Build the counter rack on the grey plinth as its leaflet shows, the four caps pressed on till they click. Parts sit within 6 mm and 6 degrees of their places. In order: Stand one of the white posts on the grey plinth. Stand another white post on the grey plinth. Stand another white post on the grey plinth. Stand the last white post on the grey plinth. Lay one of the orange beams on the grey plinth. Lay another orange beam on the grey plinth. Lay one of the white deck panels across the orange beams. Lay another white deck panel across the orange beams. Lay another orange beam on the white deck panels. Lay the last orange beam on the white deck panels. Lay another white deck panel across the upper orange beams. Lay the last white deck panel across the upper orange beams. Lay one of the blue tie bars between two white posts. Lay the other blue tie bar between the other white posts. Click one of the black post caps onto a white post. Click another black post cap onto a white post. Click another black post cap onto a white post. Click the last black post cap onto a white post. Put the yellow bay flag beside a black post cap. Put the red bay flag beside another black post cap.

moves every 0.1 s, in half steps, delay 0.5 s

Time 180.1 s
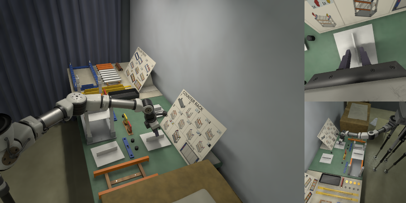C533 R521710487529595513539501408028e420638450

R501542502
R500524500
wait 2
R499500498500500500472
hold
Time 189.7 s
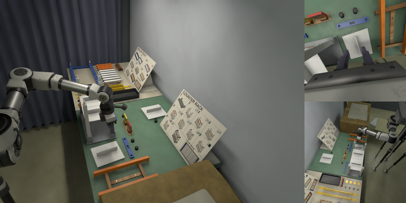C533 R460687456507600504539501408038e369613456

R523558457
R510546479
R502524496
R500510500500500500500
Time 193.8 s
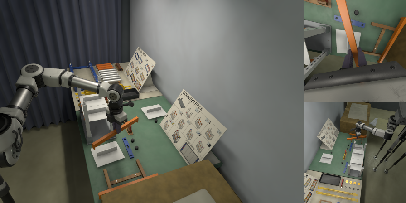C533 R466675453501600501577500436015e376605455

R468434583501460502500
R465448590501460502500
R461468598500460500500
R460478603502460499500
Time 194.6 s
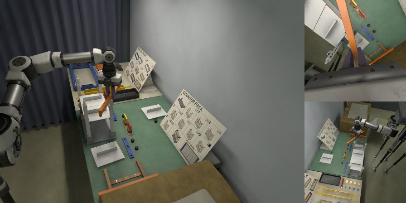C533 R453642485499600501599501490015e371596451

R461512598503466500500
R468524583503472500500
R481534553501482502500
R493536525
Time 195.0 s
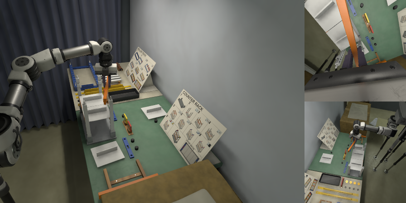C533 R446640504499600500599501513015e374597452

R501524504
hold
hold
R500500500
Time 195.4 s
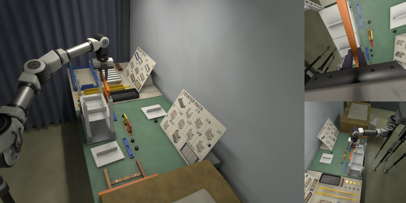C533 R438642523499600500593500537015e383601454

hold
hold
hold
R502502499
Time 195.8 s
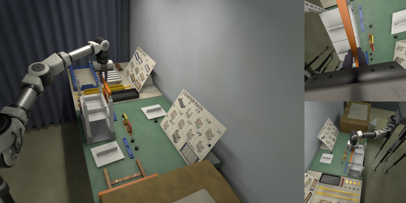C533 R437647526499600501592501540015e384604455

R502506499
R500510500
R500512500
R500512500
R500510500
R500510500
R500510500
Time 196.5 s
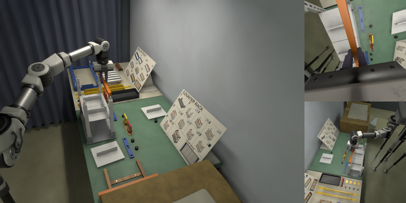C533 R437648526499600501592501540015e384604455

R499512498
R499512498
R500512500
R500510500
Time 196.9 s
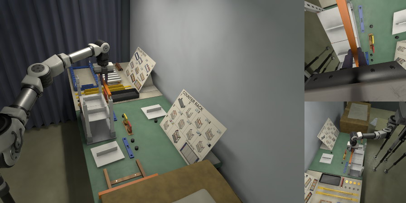C533 R437651526499600501592501540015e383606455

R500512500
R500512500
R500512500
R500510500
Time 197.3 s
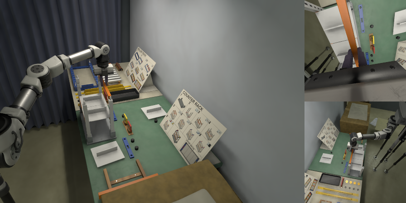C533 R437653526499600501592501540015e383606455

R500510500
R500510500
R500512500
R499512498
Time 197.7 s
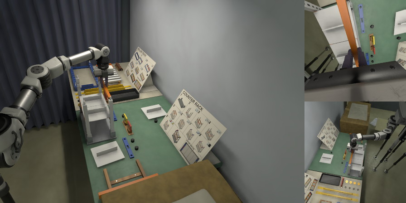C533 R437655526499600501592501540015e382608456

R500512500
R500510500
R500512500
R499512498
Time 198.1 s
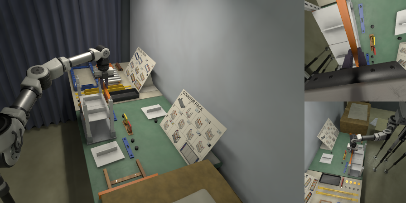C533 R437658526499600501592501540015e382609456

R499508498
hold
R500504500500500500500
hold
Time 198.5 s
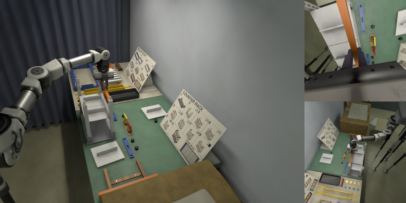C533 R437660526499600501592501540015e381610456

hold
R500500500
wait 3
R500500500500500500512
hold
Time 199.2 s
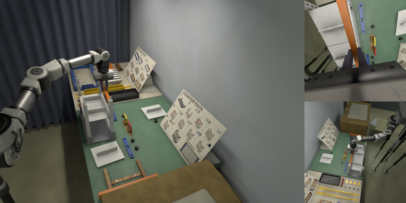C533 R437661526499600501592500540015e380610456

hold
hold
hold
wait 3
R503470493500502500500
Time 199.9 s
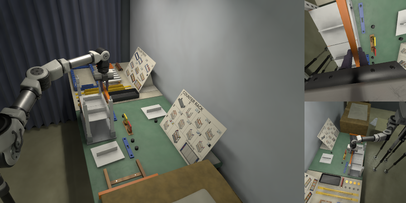C533 R437661526499600501592501540026e380610456

R508440480500506500511
R521428449502516499500
R532442419500528497500
R539454402499534498500
R542462395499536498500
R544476391499536498500
R543494390499538498500
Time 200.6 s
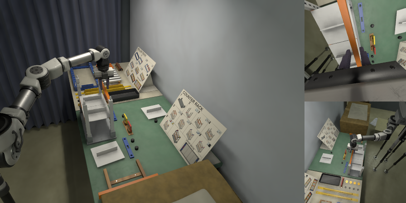C533 R438654524499600501593500537027e379605455

R544514391497538500500
R543534394497538500500
R541550398497536500500
R540560404499536498500
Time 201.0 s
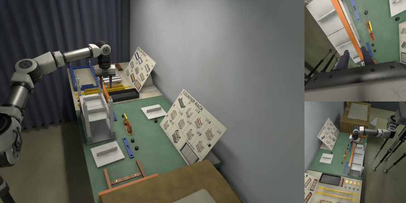C533 R445646507500600502598499518038e373600453

R538562405499536498500
R537564406499534498500
R537564406499534498500
R538564408499534498500
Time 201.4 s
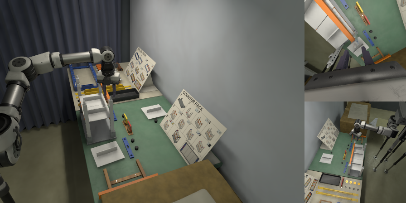C533 R453647485501600501600499492038e370598451

R538564408500534500500
R537564406498534501500
R537564406500534500500
R537564406499534498500e551538511
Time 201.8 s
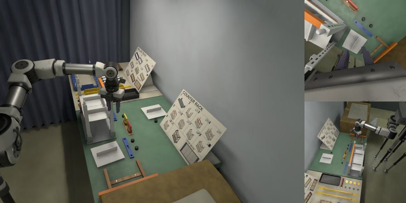C533 R462661464502600501594499466038e372603454

R536564409499534498500
R536564409497534500500
R538564408500534500500
R537564406500534500500
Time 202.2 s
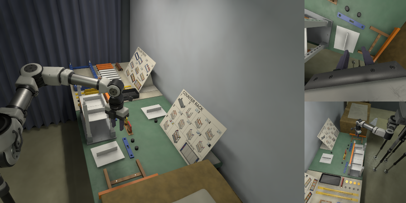C533 R469673448501600500585499447038e378607455

R537564406500534500500
R535564410499532498500
R532566419499530498500
R526566433499524498500
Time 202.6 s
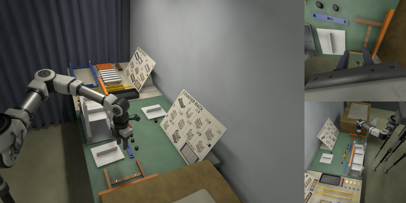C533 R476686429502600499570498428038e390614457

R516558457500516500500
R508544480
R502524496
hold
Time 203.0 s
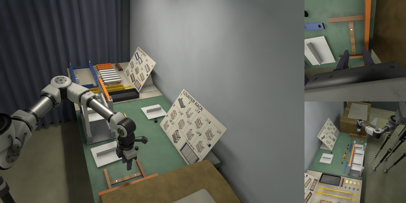C533 R484699411501600499551499414038e406621455

hold
hold
hold
R500520500
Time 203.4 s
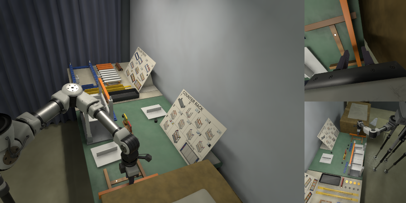C533 R488711401501600499540499408038e416627452

R501540502503502500500
R500546500
R500532500
R498516501
hold
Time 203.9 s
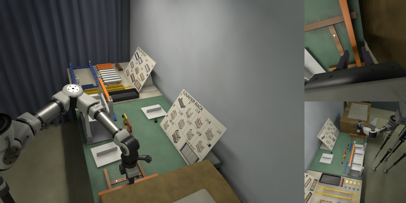C533 R488712401501600499540498409038e416628452

R500500500
R500500500500500500462
hold
R500500500
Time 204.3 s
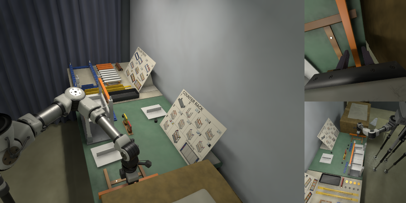C533 R488720401501600500540500408038e418632451

hold
hold
hold
hold
hold
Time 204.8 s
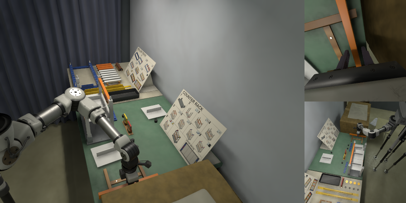C533 R488720401501600500540500408030e418632451

R500464500
R496428505500496500500
R478402520500488500500
R457404540500478500500e433452520
R443408554500472500500e408448522
R438414558498468501500e402448517
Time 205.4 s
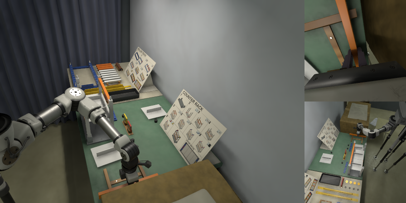C533 R488720401501600500540500408015e418631451

R435416557500468503500e400446511
R436414559501468502500e403450504
R435416560501468502500
R435416560500466500500
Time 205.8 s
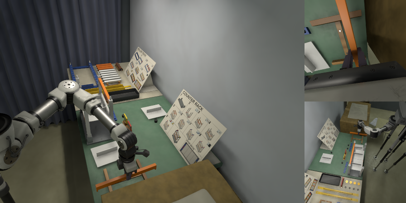C533 R483703405501600500546500411015e410623454

R436416559500466500500
R436416559500468500500
R436416559500468503500
R436416562500468503500e417472472
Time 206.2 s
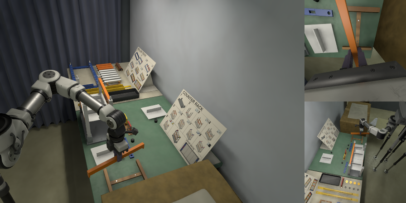C533 R471686417501600500564500424015e391612456

R437416561500466500500e423502481
R436420562500466500500e427508480
R436426569501466502500e434494475
R435434577501466502500
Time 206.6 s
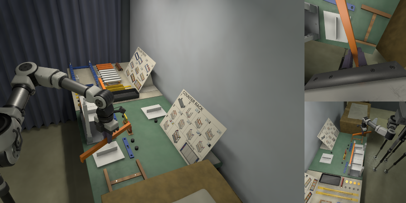C533 R458670428502600501580499440015e370604454

R437446588501466502500
R438462597500466500500
R443478603500466500500
R445490607501466502500
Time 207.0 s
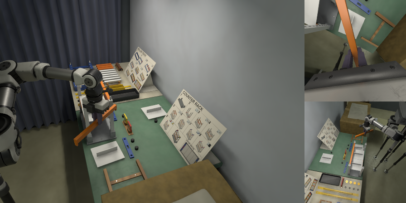C533 R445653440501600501592499460015e354602449

R449496609501468502500
R449498609503468500500
R449502611503468500500
R447502610503468500500
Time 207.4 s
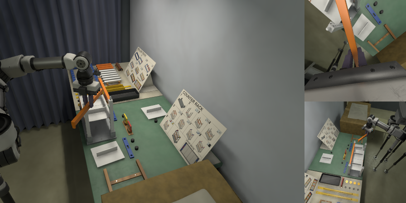C533 R432642457501600501599500483015e343599443

R450502610502468499500
R451502608502468499500
R454512602503470500500e525502514
R460524589501474502500
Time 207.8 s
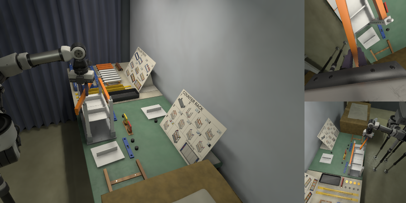C533 R421640478500600501600500506015e340599442

R476534556501484502500
R490536524
R501524504503500500500
hold
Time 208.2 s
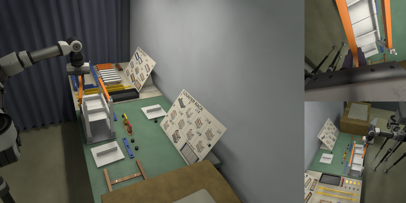C533 R409640503501600501595499530015e343601444

hold
hold
hold
R500502500
